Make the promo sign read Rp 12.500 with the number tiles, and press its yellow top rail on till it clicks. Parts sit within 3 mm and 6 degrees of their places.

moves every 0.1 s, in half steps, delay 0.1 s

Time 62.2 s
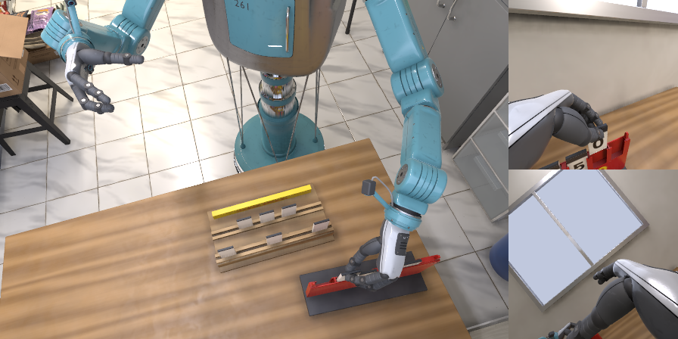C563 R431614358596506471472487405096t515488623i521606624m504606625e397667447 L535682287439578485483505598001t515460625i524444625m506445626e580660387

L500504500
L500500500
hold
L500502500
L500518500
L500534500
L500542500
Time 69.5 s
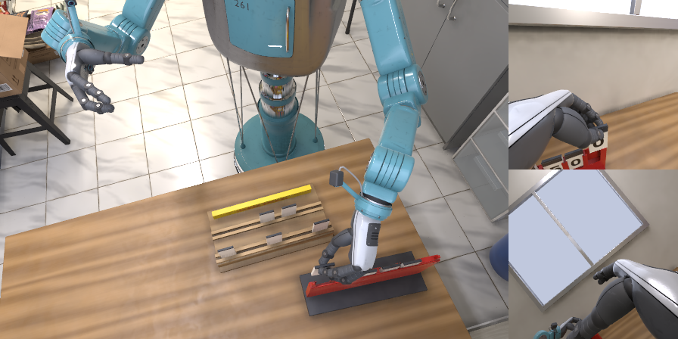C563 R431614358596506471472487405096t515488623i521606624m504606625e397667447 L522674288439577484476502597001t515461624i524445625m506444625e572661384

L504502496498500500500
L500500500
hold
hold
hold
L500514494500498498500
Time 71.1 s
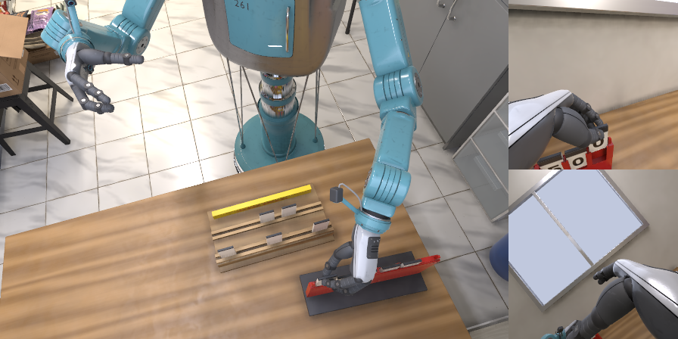C563 R431614358596506471472487405096t515488623i521606624m504606625e397667447 L523683285441579482475503597002t515461624i524445625m506445625e570662384

L500544500
L500538500t501492497i499505498m500504498
L500524500t500497499i500502499m500501499
L500510500t500501500i500499500m500499500
Lt500501500i500498500m500499500
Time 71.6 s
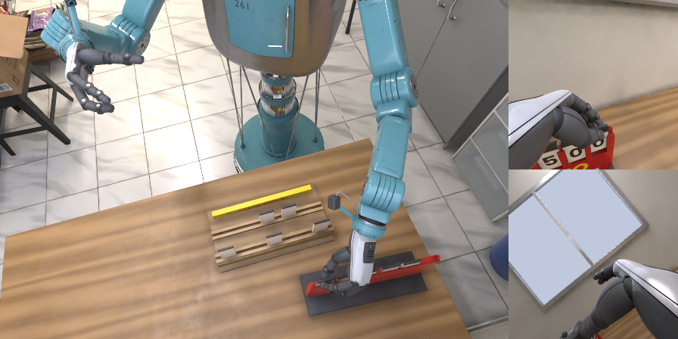C563 R431614358596506471472487405096t515488623i521606624m504606625e397667447 L523692285441579482475503597003t515462624i525445625m507444625e568664386

Lt500502500i500498500m500498500
Lt500502500i500497500m500498500
Lt500505500i500495500m500495500
hold
L500498500t500502500i499498500m500499500
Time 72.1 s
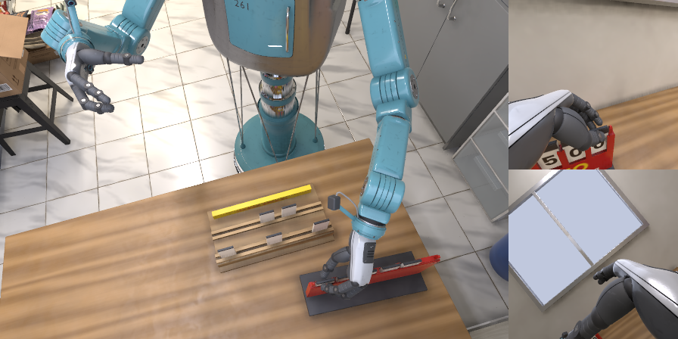C563 R431614358596506471472487405096t515488623i521606624m504606625e397667447 L523692285441579482475503597011t515466624i524440625m507440625e568665386

L500480500t500502500i499498500m500498500
L500458502t500502500
L491444520502500500500t500507500i500493500m500493500
L478444543
L467474568
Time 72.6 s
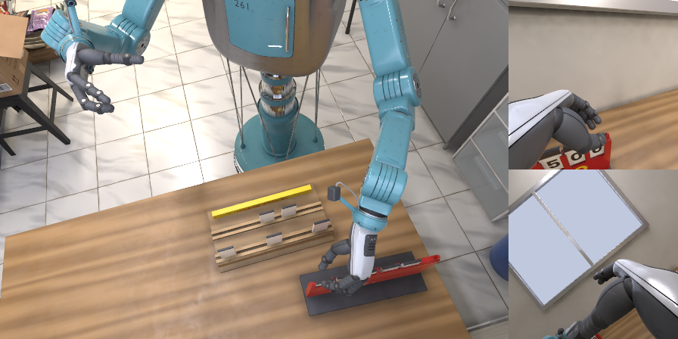C563 R431614358596506471472487405096t515488623i521606624m504606625e397667447 L522683287441579483475503597021t515471624i524435625m507435625e570664386

L456512588502498500500
L451534596
L449536598504500500500e512544549
L449536598
L451538598
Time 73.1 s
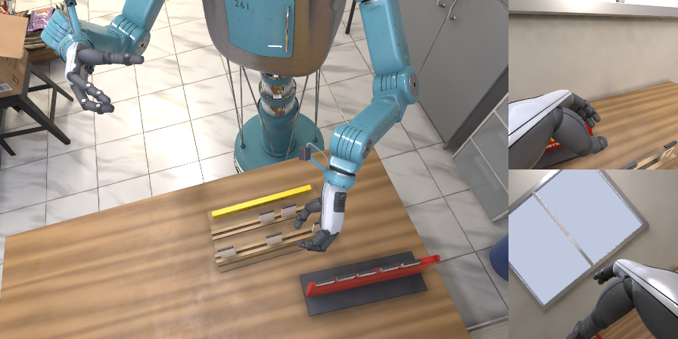C563 R431614358596506471472487405096t515488623i521606624m504606625e397667447 L510687311441579483474501596027t515474624i524432625m507432625e574674397

L451544594502500500500
L454548588504500500500
L460552580
L465554570
L469558565
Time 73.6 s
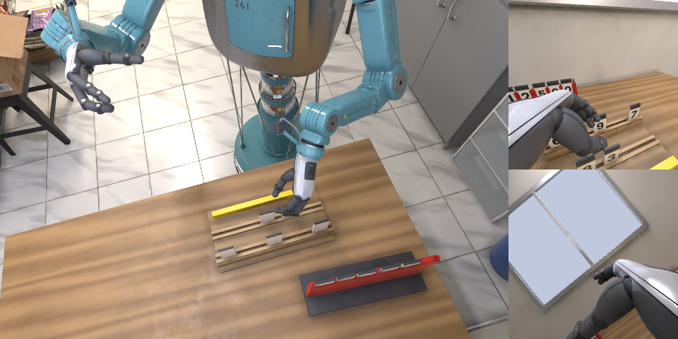C563 R431614358596506471472487405096t515488623i521606624m504606625e397667447 L498699334441579484473500596027t515474624i524432625m507432625e572685411

L471560559e494522548
L476554547
L482540533
L491522518
hold
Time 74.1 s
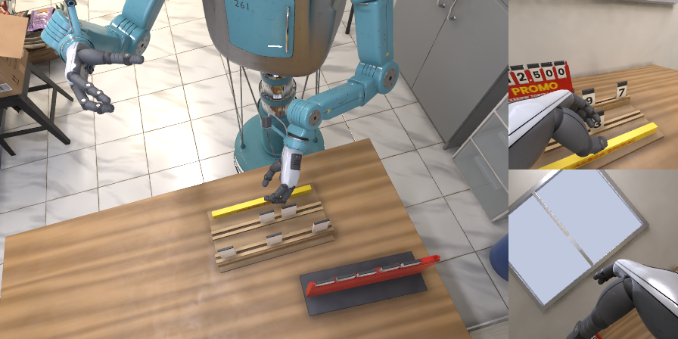C563 R431614358596506471472487405096t515488623i521606624m504606625e397667447 L492712347441579484473500596027t515474624i524432625m507432625e570691423

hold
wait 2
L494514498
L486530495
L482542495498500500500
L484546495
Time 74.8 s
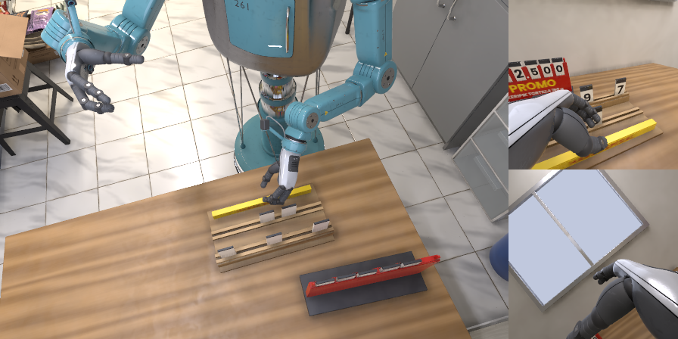C563 R431614358596506471472487405096t515488623i521606624m504606625e397667447 L490716347441580484474499596027t515474624i524432625m507432625e568691424

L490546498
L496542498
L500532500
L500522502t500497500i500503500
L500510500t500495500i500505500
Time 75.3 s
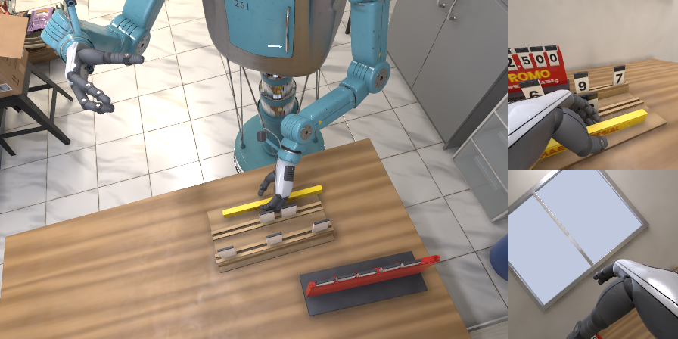C563 R431614358596506471472487405096t515488623i521606624m504606625e397667447 L488727346441579484474500596028t515474624i524432625m507432625e565693426

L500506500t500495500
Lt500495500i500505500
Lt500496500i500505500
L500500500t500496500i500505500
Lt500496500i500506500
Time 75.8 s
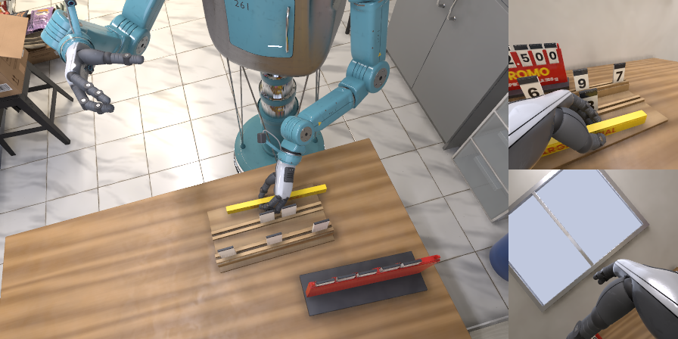C563 R431614358596506471472487405096t515488623i521606624m504606625e397667447 L488728346441579484473500596018t515468624i524438626m507432625e565693427

L500498500t500500499i500501500
L500482500t501493498i499504498m499504499e508496490
L500462500t501485495i498507497m499507498
L500438498t502480493i498509496m499509497
L500418498t502483494
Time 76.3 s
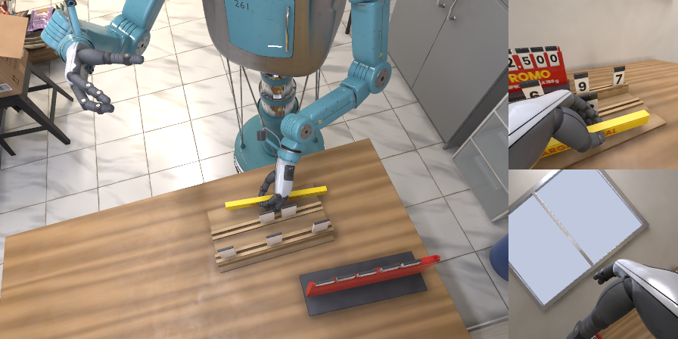C563 R431614358596506471472487405096t515488623i521606624m504606625e397667447 L488725346441579484473500596013t515465624i524440625m506435624e566692425

L500404500t504484494i498511496
L502396498m500506498e500488464
L515398487e506482454
L529406473500502500500
L548426458
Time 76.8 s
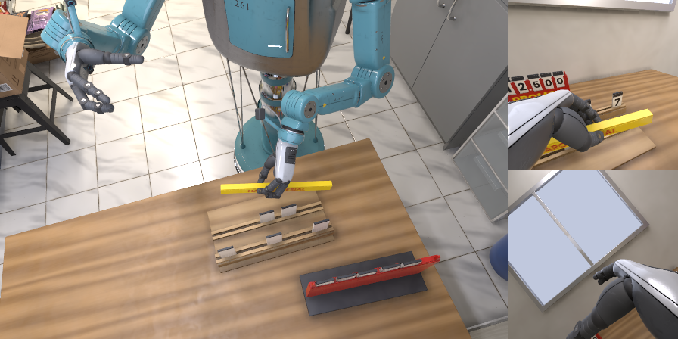C563 R431614358596506471472487405096t515488623i521606624m504606625e397667447 L489700345441579483473501596010t514463623i524440625m506437624e566689417

L565448443500504500500
L573464433
L577474430500504500500
L579478430
L579478430500502502500e547460474
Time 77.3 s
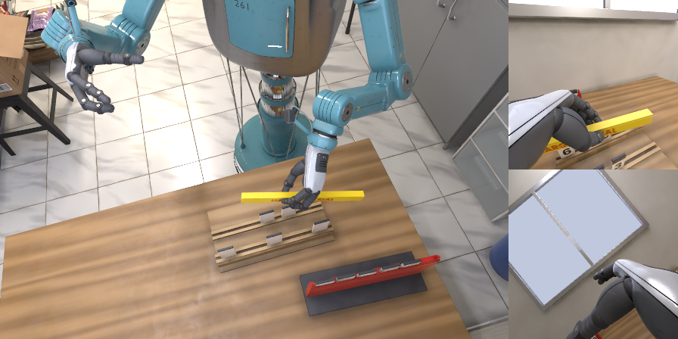C563 R431614358596506471472487405096t515488623i521606624m504606625e397667447 L506686330441579485476500597010t514463623i524440625m506437624e576682407

L579478430500502500500
L579478430500502500500
L577478432500502500500
L577478432500502500500
L579484430498502500500
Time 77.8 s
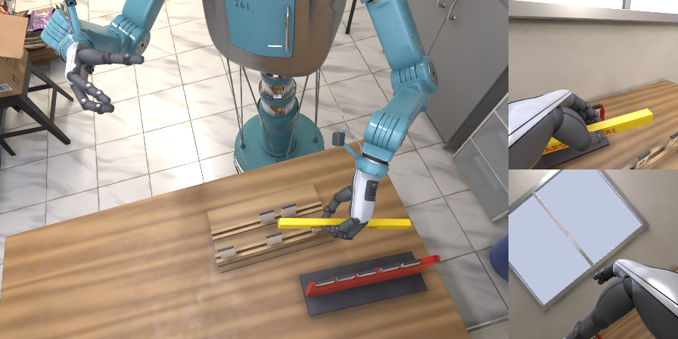C563 R431614358596506471472487405096t515488623i521606624m504606625e397667447 L527680311440579487479499598010t514463623i524440625m506437624e586671400

L579490432498502500500
L571502437
L561512445
L544522460
L529522475
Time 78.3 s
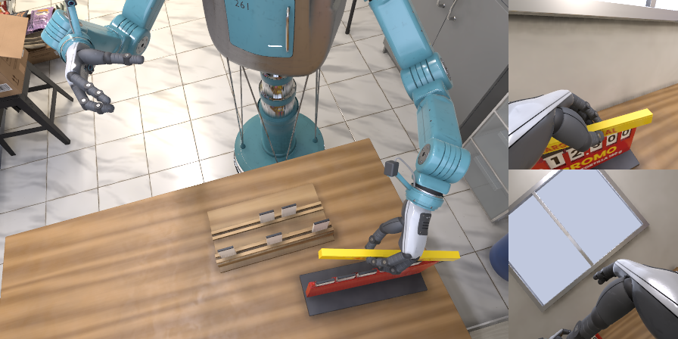C563 R431614358596506471472487405096t515488623i521606624m504606625e397667447 L547679294439579488481500598010t514463623i524440625m506437624e587662392

L515514489
hold
hold
hold
Lt504485495m500506497
hold
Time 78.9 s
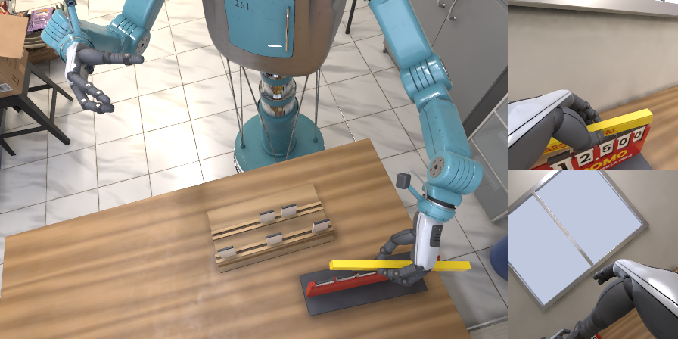C563 R431614358596506471472487405096t515488623i521606624m504606625e397667447 L551682291440579488480500598010t514463623i524440625m506437624e586661391

hold
L488502499502494494500
L474500497503488488500
L458500494503484484500
L452498494505480480500
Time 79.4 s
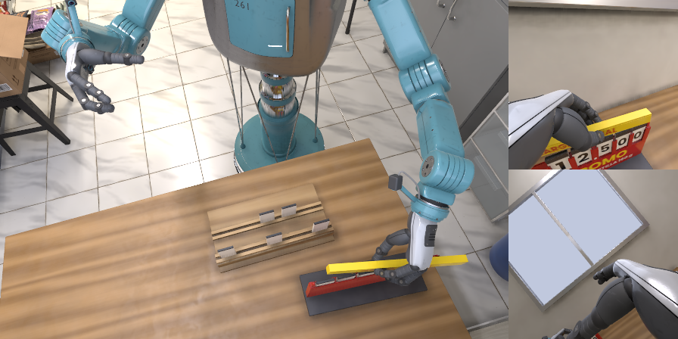C563 R431614358596506471472487405096t515488623i521606624m504606625e397667447 L548682291443581486476500597010t515464624i524440625m506437624e585661390

L458498496505482482500
L472498497503486488500
L486500497500494494500
hold
hold
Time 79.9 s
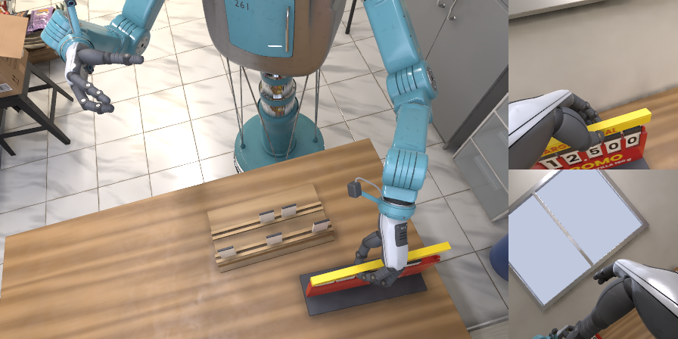C563 R431614358596506471472487405096t515488623i521606624m504606625e397667447 L540682289456588482463501593010t515464624i524440625m506437623e577661387

hold
hold
L500512496502504500500
L500522492502506502500
L498526492502504502500
L500524496
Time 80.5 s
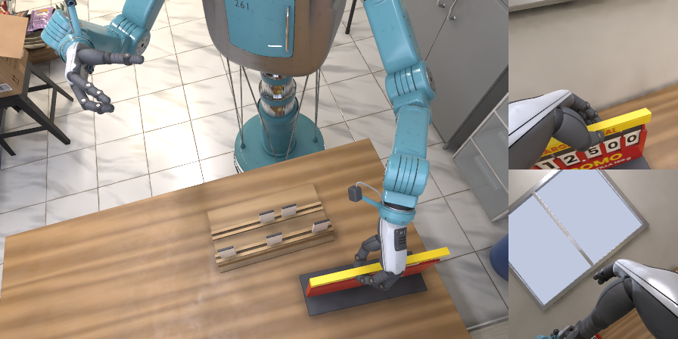C563 R431614358596506471472487405096t515488623i521606624m504606625e397667447 L540686288455588484466500594010t515464624i524440625m506437623e577661386

L500520500
L500520502
L500520502
hold
hold
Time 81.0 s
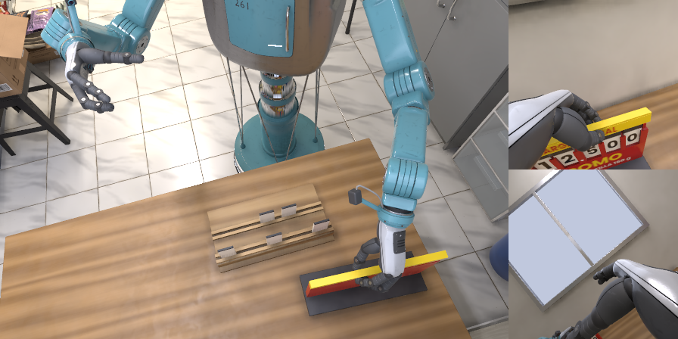C563 R431614359596506471472486405096t515488623i521606624m504606625e397667447 L540688288454587483466501594010t516464624i524440625m506437623e576662387

L500506502
L500492502
L498484504
L498476508
L500482506
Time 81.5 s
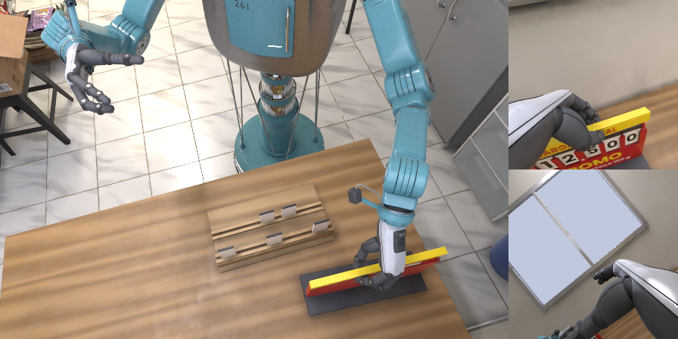C563 R431614358596506471472487405096t515488623i521606624m504606625e397667447 L540686288455588484466499594010t516464624i524440625m506438623e576662387

hold
hold
hold
hold
L502504498496504500500
L504508494494508502500
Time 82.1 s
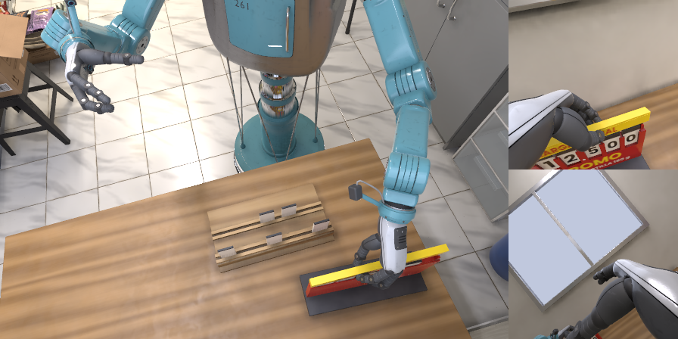C563 R431614358596506471472487405096t515488623i521606624m504606625e397667447 L540684289455588484466500594010t516464624i524440625m506438623e577661387

L504516496496506502500
L502520498
L498522500
L500520500
L500520502500502498500
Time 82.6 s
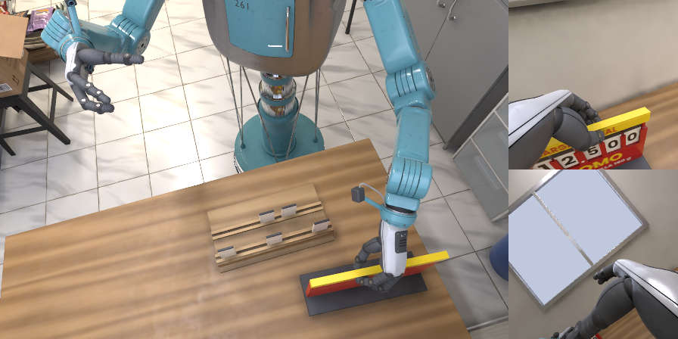C563 R431614358596506471472487405096t515488623i521606624m504606625e397667447 L540688288453587483470502595010t516464624i524440625m506438623e577663388

hold
L498518502502500498500
hold
Lt500486495i498513496m499505499
L498514500
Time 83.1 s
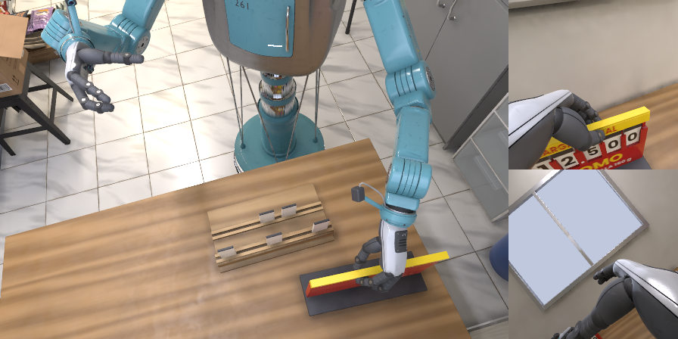C563 R431614359596506471472486405096t515488623i521606624m504606625e397667447 L540688288453587482470504595010t517463623i524439625m506438623e577663388

L498504500
L498482500
L500470506
L500472508
L500486504
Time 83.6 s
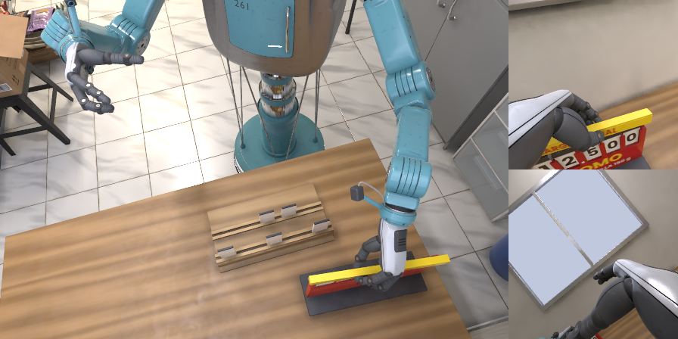C563 R431614358596506471472487405096t515488623i521606624m504606625e397667447 L540686288454587483470503595010t515464624i524441626m506437624e578662388

hold
hold
hold
hold
L500504498500494500500
L500510496500490500500
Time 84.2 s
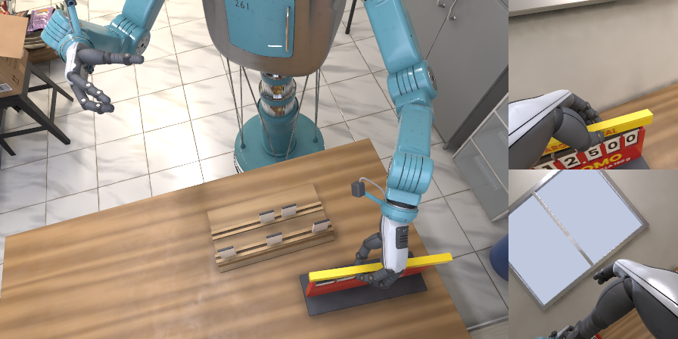C563 R431614358596506471472487405096t515488623i521606624m504606625e397667447 L540684289454587483470503595010t514464624i524441626m506437624e578662388

L500516496500492500500
L502520498
L502522500500498500500
L500520500
L500514500t503485495m500505497
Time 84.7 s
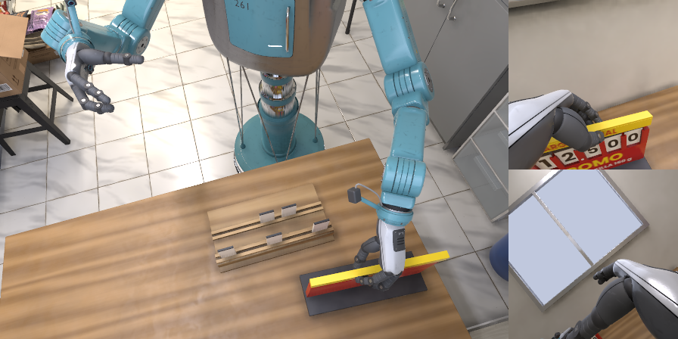C563 R431614358596506471472487405096t515488623i521606624m504606625e397667447 L540689288455587481465503594010t514464624i524441626m506437624e577664388

hold
L500500500
hold
L500500500t504481493i497513495m500507497
L500508500t505474489i497516493m500510496
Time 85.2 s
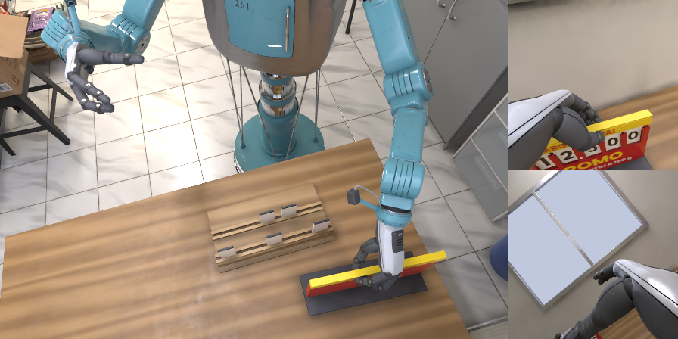C563 R431614358596506471472487405096t515488623i521606624m504606625e397667447 L540690288455587481465503594010t515464624i524441626m506438624e577664389

L500518500t505473488i497517493
L498522500t505472487i497518492m499511495
L496520498t505471487i496517493
L494524498
L494530498
